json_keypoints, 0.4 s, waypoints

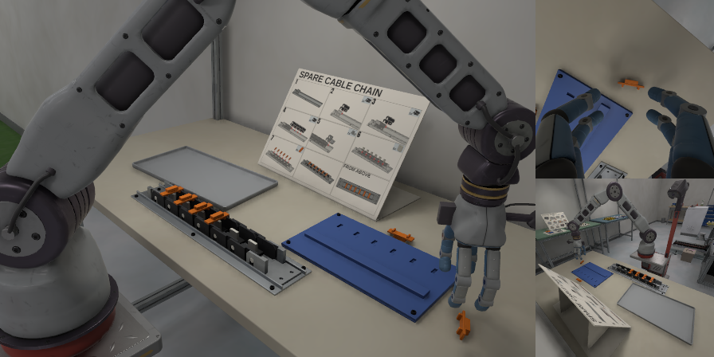R 758 -405 922, 5 -2 -100, -82 -57 -3, 66, tips 18 -41 147, 18 41 147, -18 41 147, -18 -41 147. Base. Camera 154 -574 1341, 64 64 -42, 71 -70 3
{"arm": {"points": [751.9, -402.6, 1041.9, 793.0, -379.9, 923.4, 722.6, -429.1, 920.7], "thumb": [18.3, -41.0, 146.8], "index": [18.4, 40.9, 146.9], "middle": [-18.4, 40.5, 146.7], "ring": [-18.4, -40.9, 146.6]}, "base": [0.0, 0.0, 0.000]}

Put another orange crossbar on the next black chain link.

{"arm": {"points": [756.9, -423.4, 1004.9, 802.6, -419.2, 885.9, 724.2, -454.9, 885.7], "thumb": [18.3, -40.6, 146.9], "index": [18.4, 40.4, 146.9], "middle": [-18.4, 40.3, 146.7], "ring": [-18.4, -41.2, 146.7]}, "base": [0.0, 0.2, 0.000]}
